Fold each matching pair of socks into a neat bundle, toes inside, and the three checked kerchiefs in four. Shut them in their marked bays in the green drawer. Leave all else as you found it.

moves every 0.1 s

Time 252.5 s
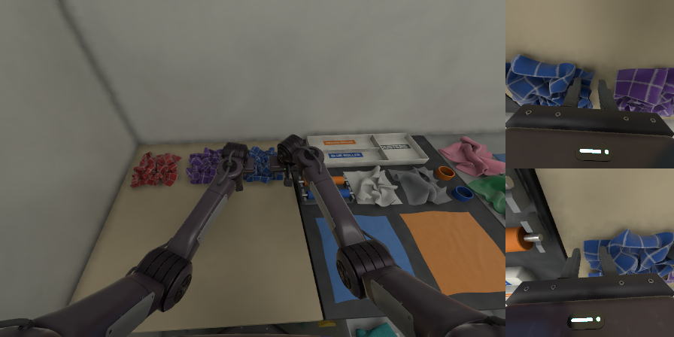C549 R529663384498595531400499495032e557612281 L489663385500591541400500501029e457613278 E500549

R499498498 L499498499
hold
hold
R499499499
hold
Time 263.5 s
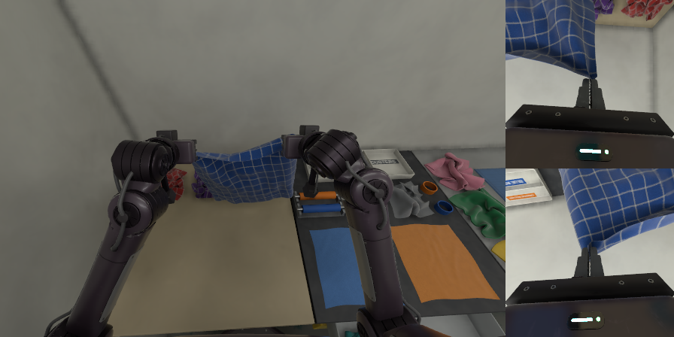C549 R529595358489557581401493491002e564624257 L456595355500558582400500500002e423623252 E500549

hold
hold
hold
hold
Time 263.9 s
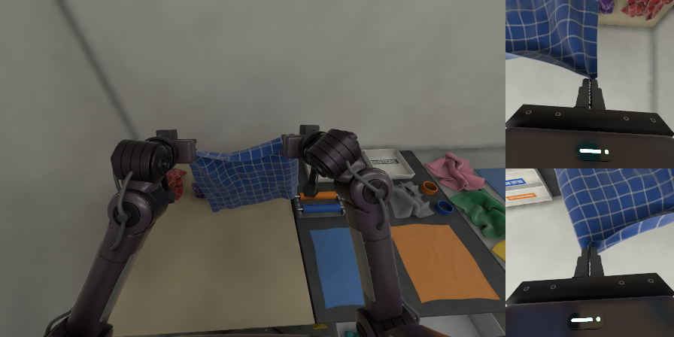C549 R529595358489557581401493491002e564624257 L456595355500558582400500500002e423623252 E500549

hold
L500499499
hold
B495506495
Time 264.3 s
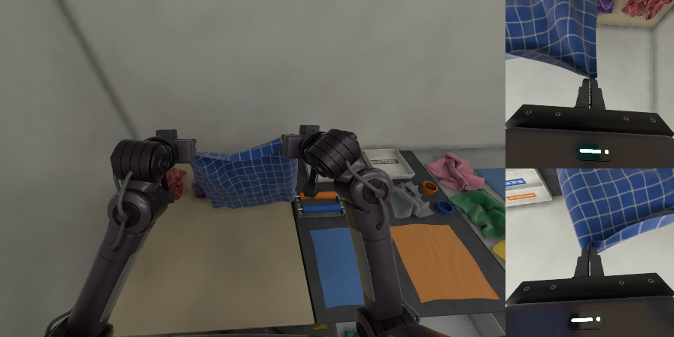C549 R529595358489557581401493491002e564624257 L456595355500558582400500500002e423623252 E500549

B485517486
B474528477
B468536471
B466539469
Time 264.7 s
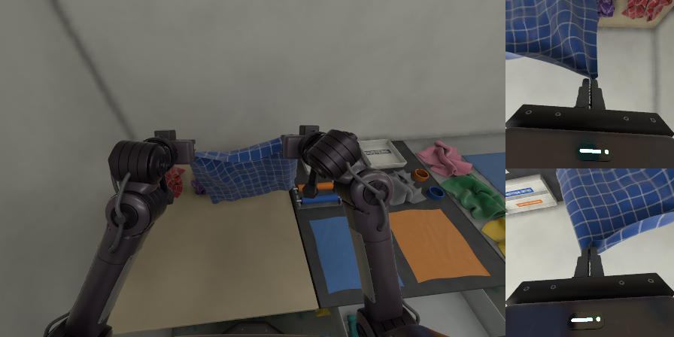C549 R528595357488557581401492491002e563624255 L455595354500558582400500500002e421623250 E500549

B468536471
B474528477
B484517486
hold
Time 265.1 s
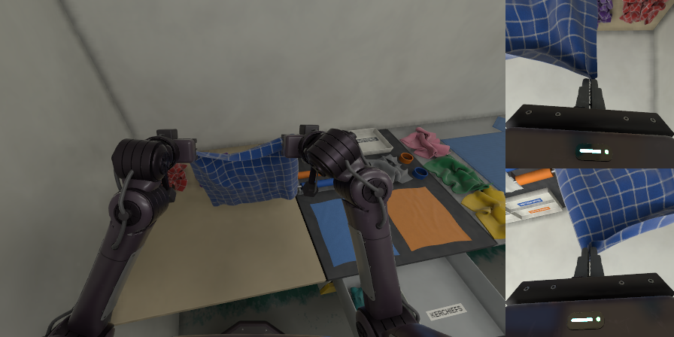C549 R529594359489557581401493491002e566624259 L457595356501557582400501500002e425623254 E500549

hold
hold
hold
hold
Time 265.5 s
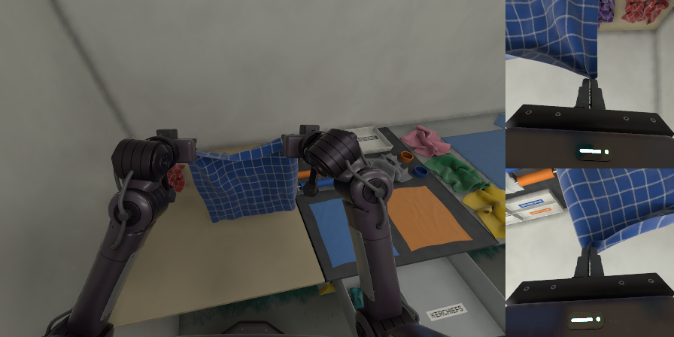C549 R528595358488558581401492491002e563624256 L456595355500558582400500500002e422623251 E500549

hold
hold
hold
hold
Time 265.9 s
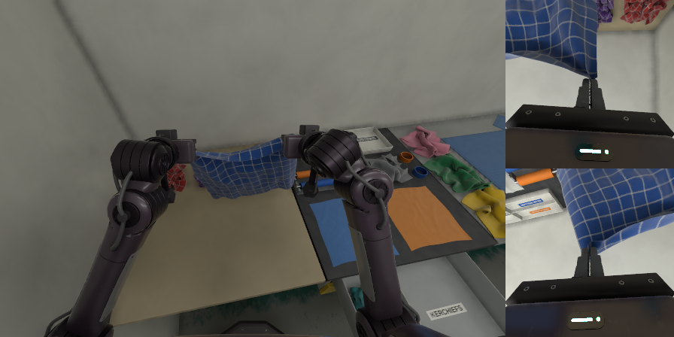C549 R529595358489557581401493491002e564624257 L456595355500558582400501500002e423623252 E500549

hold
hold
hold
hold
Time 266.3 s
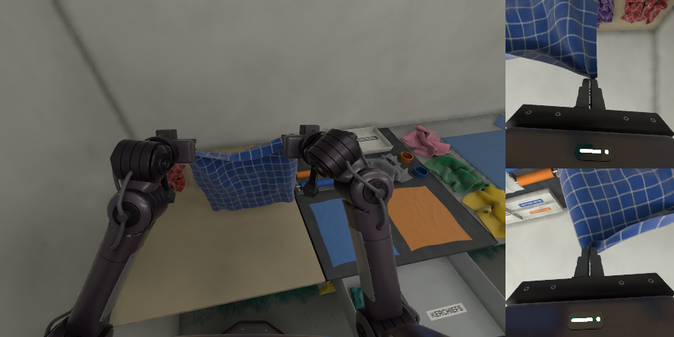C549 R529595358489557581401493491002e564624257 L456595355500558582400500500002e423623252 E500549

hold
hold
hold
hold
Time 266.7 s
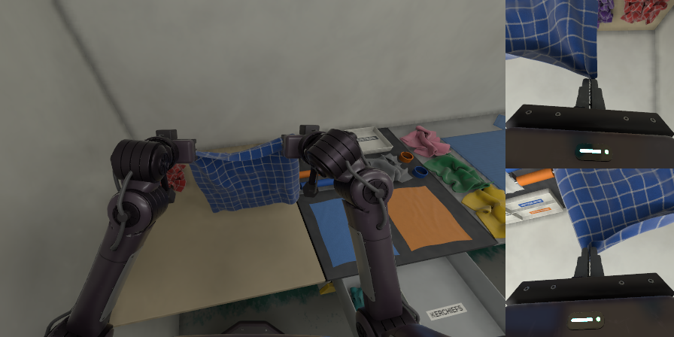C549 R529595358489557581401493491002e564624257 L456595355500558582400500500002e423623252 E500549

hold
hold
hold
hold
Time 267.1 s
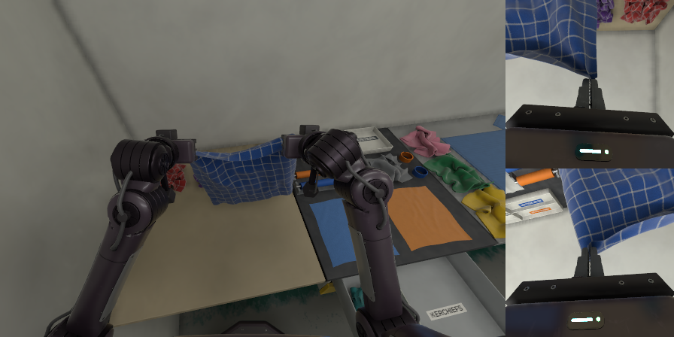C549 R529595358489557581401493491002e564624257 L456595355500558582400500500002e423623252 E500549

hold
hold
hold
hold
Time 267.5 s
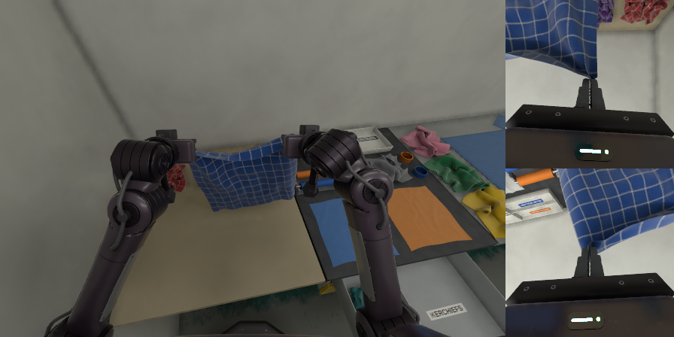C549 R529595358489557581401493491002e564624257 L456595355500558582400500500002e423623252 E500549

hold
hold
hold
hold
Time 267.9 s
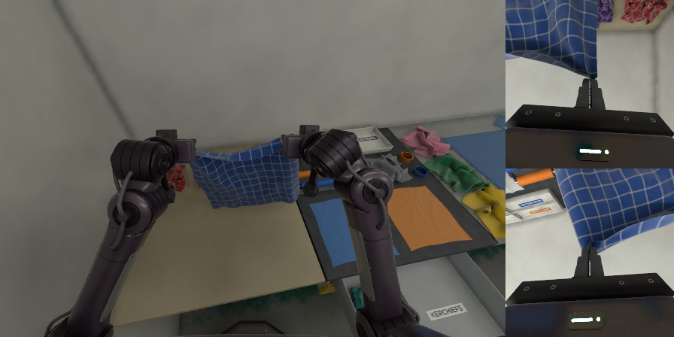C549 R529595358489557581401493491002e564624257 L456595355500558582400500500002e423623252 E500549

hold
hold
hold
hold
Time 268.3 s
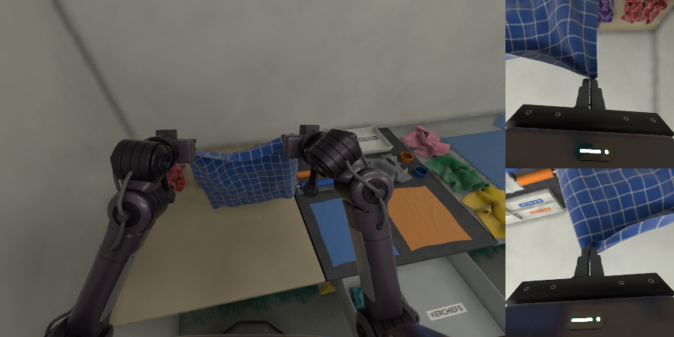C549 R529595358489557581401493491002e564624257 L456595355500558582400500500002e423623252 E500549

hold
hold
hold
hold
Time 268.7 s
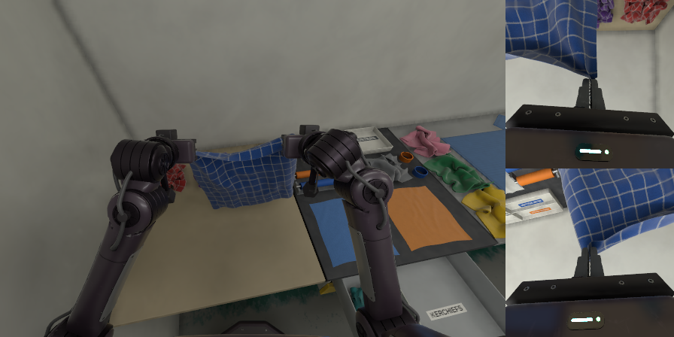C549 R529595358489557581401493491002e564624257 L456595355500558582400500500002e423623252 E500549

hold
hold
hold
hold
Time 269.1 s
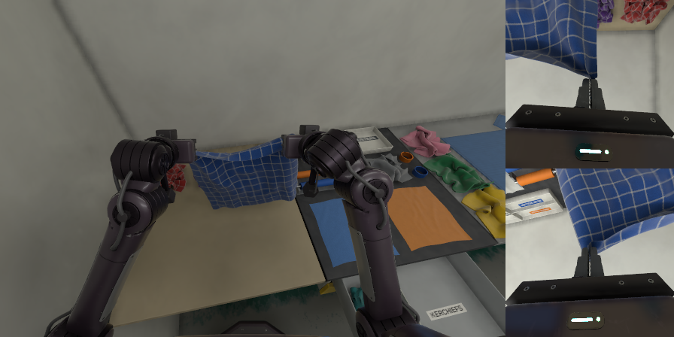C549 R529595358489557581401493491002e564624257 L456595355500558582400500500002e423623252 E500549

hold
hold
hold
hold
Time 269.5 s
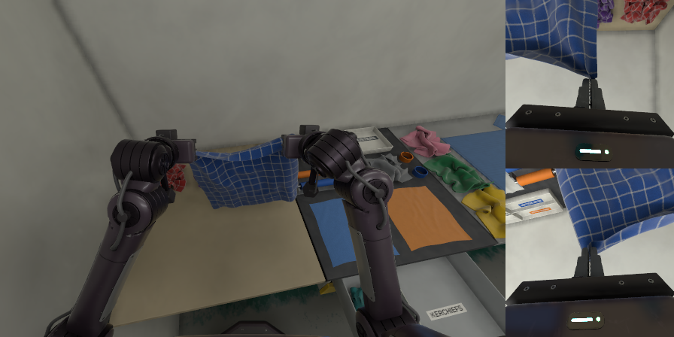C549 R529595358489557581401493491002e564624257 L456595355500558582400500500002e423623252 E500549

hold
hold
hold
hold
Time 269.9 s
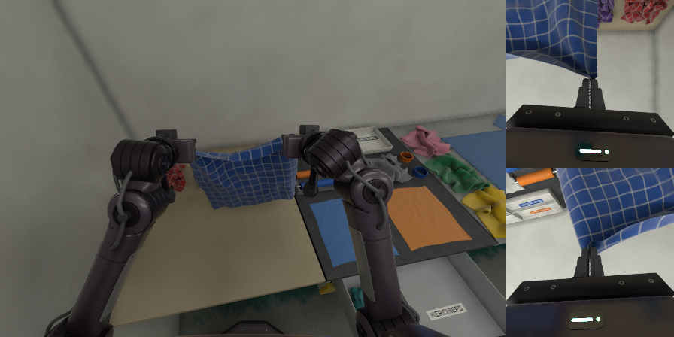C549 R529595358489557581401493491002e564624257 L456595355500558582400500500002e423623252 E500549

hold
hold
hold
hold
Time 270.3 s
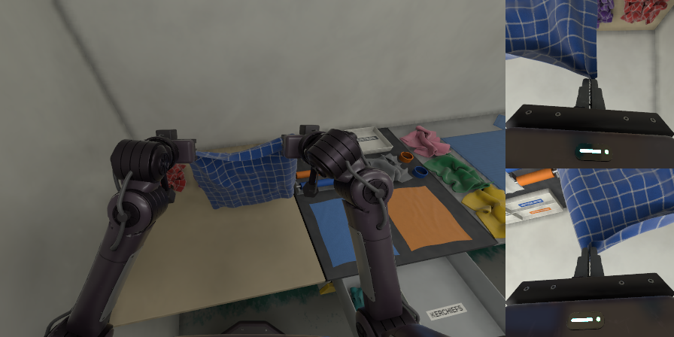C549 R529595358489557581401493491002e564624257 L456595355500558582400500500002e423623252 E500549

R500503492500504501500 L505502507499503503500
R500506485499508502500 L510504515499507506500
R502508482499509502500 L512504518499508507500
R502508482499508502500 L512504517499508507500
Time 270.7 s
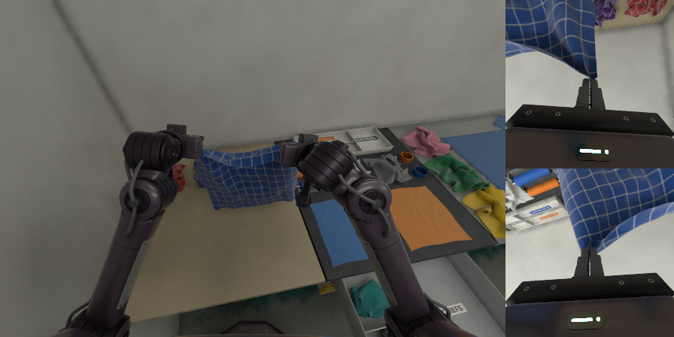C549 R529597352496558581401490503002e577622257 L460597361503559580401492509002e429624255 E500549

R501508482498508502500 L511504517499507507500
R499507482498509502500 L510504517499507507500
R498507482499509502500 L509505517499508507500
R500508482499509502500 L510505517499508506500
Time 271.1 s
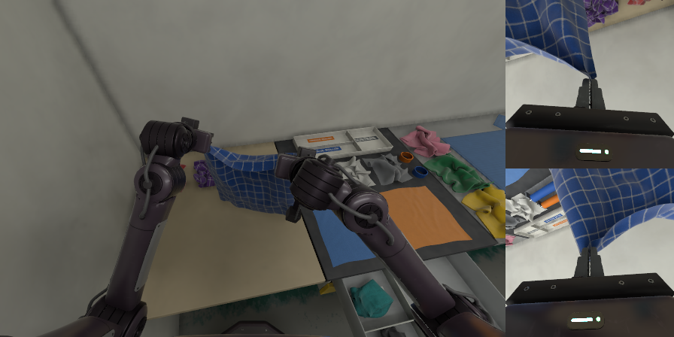C549 R529601345505560580402487516002e589616260 L465599370506561579404482521002e436623260 E500549

R501508482498509503500 L511504517499508506500
R501507482499509503500 L511504517499508507500
R500508482499509502500 L510504517499507507500
R499508482498509501500 L510505517499507507500
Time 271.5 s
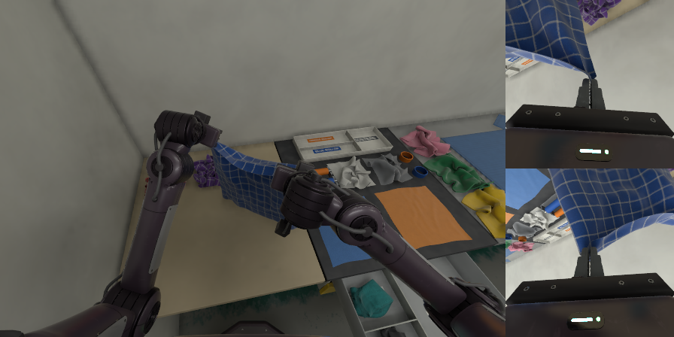C549 R529605337514561578406484530002e594612263 L469601378508564577409473532002e442621266 E500549

R499508482498509502500 L510505517499508507500
R499507483499509502500 L509504516499507506500
R500504489 L506501509499504503500
hold
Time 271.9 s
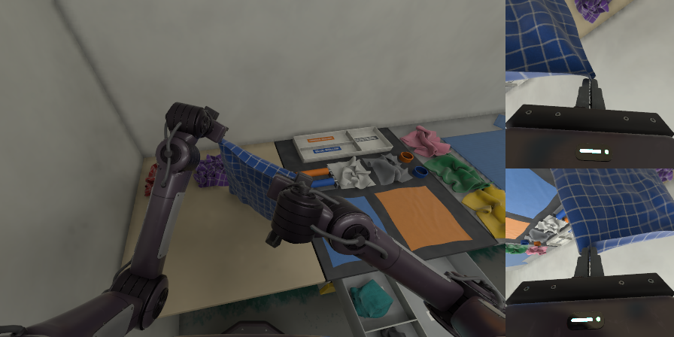C549 R529607332520563575410483539002e594611265 L473603383510566575414467540002e445619271 E500549

L499499498
hold
hold
hold
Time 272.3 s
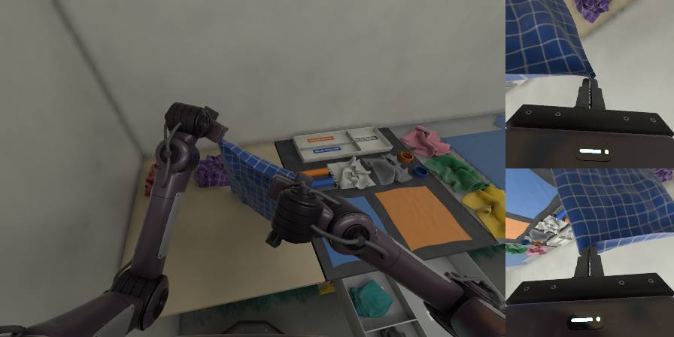C549 R529607332520563575410483539002e594611265 L473603383510565575414467540002e445619271 E500549

R499499499 L499500500
R498499499 L498499499
hold
L499499499
